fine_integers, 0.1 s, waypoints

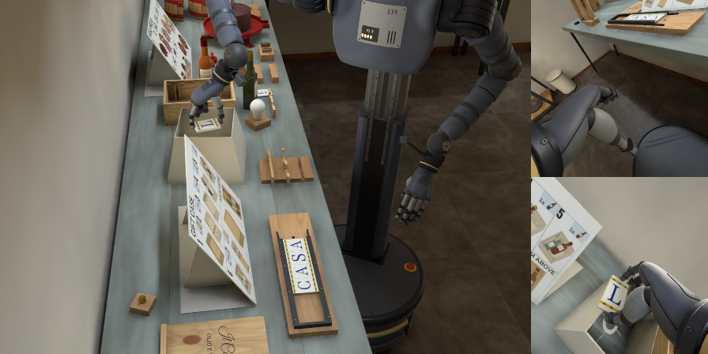R 320 -452 1004, 0 0 -100, 68 -73 0, 48, tips 15 4 125, 15 88 126, 6 45 63, -10 42 56, -22 41 51. L 187 149 772, 4 -31 -95, -99 -11 -1, 96, tips 15 12 123, 21 -106 124, 4 -106 125, -12 -107 122, -28 -104 102. Base. Camera 1643 316 1960, -73 -31 -61, -40 92 0
31980,-45156,100402,29246,11432,74,4777,1471,357,12451,1501,8798,12553,615,4469,6296,-976,4245,5601,-2196,4149,5106,18712,14928,77194,21639,-19469,3579,9600,1510,1202,12308,2108,-10568,12423,402,-10622,12529,-1250,-10690,12154,-2810,-10439,10220,0,0,0

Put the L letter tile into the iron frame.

34307,-35430,97402,29834,9742,-3,3339,1607,2050,12436,1602,7112,12475,615,4471,6288,-983,4261,5572,-2133,4064,5187,18696,14948,77191,21506,-19508,3603,9600,1510,1202,12308,2108,-10567,12423,402,-10620,12530,-1250,-10691,12154,-2809,-10438,10221,-35,-1,4
